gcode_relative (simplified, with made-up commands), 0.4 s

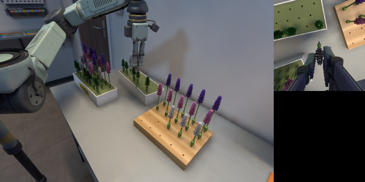R 637 -15 239, 0 -1 -100, -33 -95 1, 14. Base. Camera 297 -447 461, 51 64 -56, 79 -61 2

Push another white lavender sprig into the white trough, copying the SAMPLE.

G91 G1 X24.8 Y84.1 Z-2.1 A0.0 B0.0 C0.0 S10.9
